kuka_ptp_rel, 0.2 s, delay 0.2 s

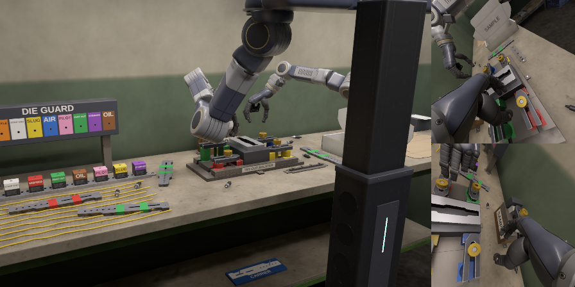R joints 27 55 -58 59 68 -66 -42, 612 -119 161, 0 0 -100, 54 84 0, 44, tips 15 18 124, 24 77 125, 7 76 125, -10 40 66, -21 39 59. L joints 30 36 -44 80 60 -93 -67, 479 107 152, -1 0 -100, -4 100 0, 44, tips 15 -17 124, 24 -76 125, 6 -76 125, -10 -40 66, -22 -39 59. Torso joints 743. Base. Camera -778 804 518, 85 -45 -27, -46 -89 1

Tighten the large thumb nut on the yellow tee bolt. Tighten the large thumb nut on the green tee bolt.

R: PTP_REL {A1 -0.48, A2 0.77, A3 0.38, A4 -1.21, A5 3.87, A6 -6.71, A7 -11.38}
R: GRIP(43.8)
L: PTP_REL {A1 0.31, A2 -3.56, A3 0.73, A4 4.85, A5 -7.13, A6 3.70, A7 11.02}
L: GRIP(43.5)
